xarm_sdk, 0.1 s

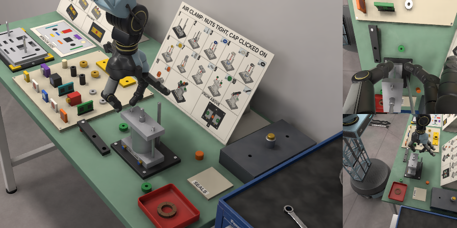R 640 -87 121, 0 4 -100, 100 1 0, 26, tips 0 -28 175, 30 119 162, 0 21 176, -30 122 160. Base. Camera -7 -1116 981, 50 63 -60, 80 -60 4
arm.set_servo_cartesian([640.0, -87.2, 120.6, -179.9, -2.1, 90.4])
arm.set_gripper_position(143)
arm.move_thumb(0.0, -27.8, 174.7)
arm.move_index(30.3, 119.3, 161.7)
arm.move_middle(0.0, 21.1, 175.9)
arm.move_ring(-30.3, 121.6, 159.8)
base.move(0.0, 0.0, 0.0)

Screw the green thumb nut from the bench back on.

arm.set_servo_cartesian([642.7, -67.2, 77.3, -180.0, -0.5, 90.5])
arm.set_gripper_position(184)
arm.move_thumb(0.0, -30.2, 175.6)
arm.move_index(30.3, 123.3, 158.3)
arm.move_middle(0.0, 27.1, 177.8)
arm.move_ring(-30.3, 125.2, 156.2)
base.move(-0.1, -0.1, 0.0)
